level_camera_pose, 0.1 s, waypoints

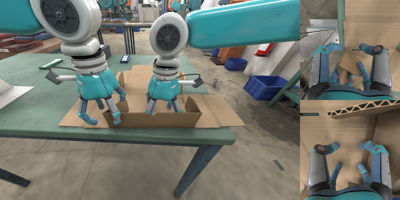R 36 254 245, 0 100 0, -71 0 -71, 67, tips 0 -41 123, 41 0 123, 0 40 123, -40 0 123. L -115 220 209, 0 100 0, -71 0 71, 63, tips 0 37 123, 37 0 123, 0 -39 124, -38 0 124. Base. Head 0 40. Camera 269, 0 64 77, 100 0 0
R509563311500600500429500429067t500500500i500500500m500500500r500500500 L471555302500600500429500571063t500500500i500500500m500500500r500500500 B500500500 E500500

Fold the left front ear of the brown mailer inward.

R509566311500600501428501430077i503500501m500508501r492500501 L475555302501600500429501571056t500495500i495500500m500504499r507500499 E498500
